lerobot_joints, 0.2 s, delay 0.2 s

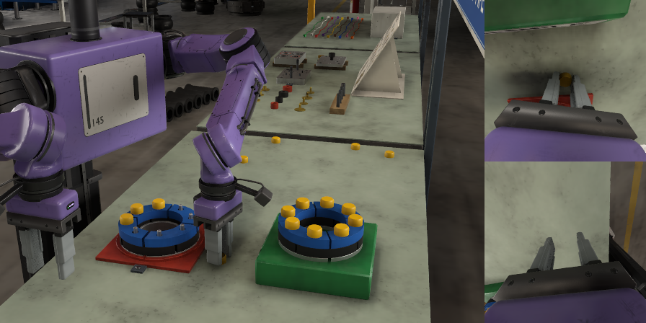R joints 120 94 67 120 51 120 61, 393 -415 114, 0 0 -100, -96 -26 0, 44. L joints 103 -8 63 70 90 81 51, 484 -107 17, 0 0 -100, 7 -100 0, 25. Torso joints 722. Base. Camera 1086 -916 595, -52 77 -36, 83 56 0
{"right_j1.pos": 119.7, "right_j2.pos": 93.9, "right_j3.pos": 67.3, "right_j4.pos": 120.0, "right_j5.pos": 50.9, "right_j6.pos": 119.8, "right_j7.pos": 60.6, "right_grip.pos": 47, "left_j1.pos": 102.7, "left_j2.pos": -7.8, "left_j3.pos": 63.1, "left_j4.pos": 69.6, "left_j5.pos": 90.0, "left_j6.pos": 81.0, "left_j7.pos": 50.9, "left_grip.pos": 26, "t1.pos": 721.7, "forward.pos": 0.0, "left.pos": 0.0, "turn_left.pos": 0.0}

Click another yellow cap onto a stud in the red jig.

{"right_j1.pos": 119.7, "right_j2.pos": 93.9, "right_j3.pos": 67.3, "right_j4.pos": 120.0, "right_j5.pos": 50.9, "right_j6.pos": 119.7, "right_j7.pos": 60.6, "right_grip.pos": 47, "left_j1.pos": 105.9, "left_j2.pos": -7.0, "left_j3.pos": 64.7, "left_j4.pos": 70.7, "left_j5.pos": 90.9, "left_j6.pos": 83.8, "left_j7.pos": 49.7, "left_grip.pos": 0, "t1.pos": 721.7, "forward.pos": 0.0, "left.pos": 0.0, "turn_left.pos": 0.0}
